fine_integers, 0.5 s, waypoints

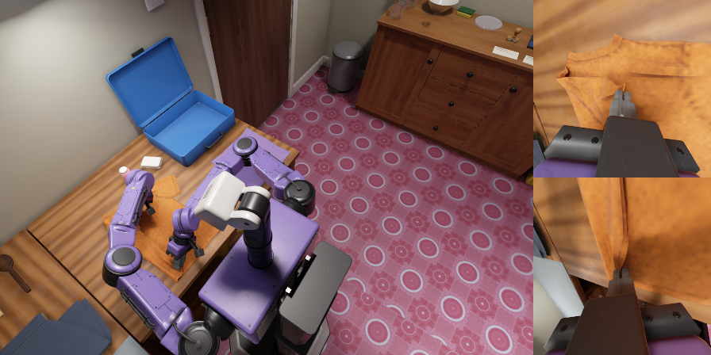R 348 115 26, -1 53 -85, 3 -85 -53, 3. L 645 40 25, 30 27 -91, -40 -84 -38, 3. Base. Camera -128 196 1085, 33 -45 -83, -83 -56 -3
34788,11456,2631,-25859,-425,31,297,64516,4019,2505,-27007,6571,-3358,252,0,0,0

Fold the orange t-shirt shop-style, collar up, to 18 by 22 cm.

34851,10680,3180,-25861,-423,35,3097,64325,3448,2771,-27004,6578,-3350,3151,10,0,0
